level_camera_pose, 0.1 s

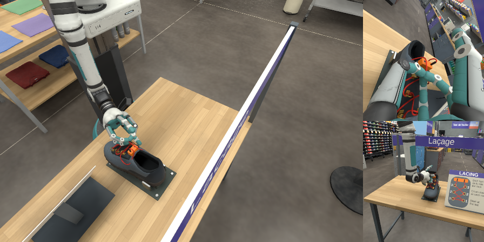R -200 668 409, 57 27 -77, -82 13 -56, 0, tips 0 -7 133, 90 -30 145, 5 4 132, -7 9 136, -90 -29 145. Base. Camera 849, 0 80 61, 100 0 0
R450667352557527423418513444000t500500500i500500500m500500500r500500500l500500500 B500500500

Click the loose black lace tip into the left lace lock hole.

Rt500508493m495495496r507491490l499500499
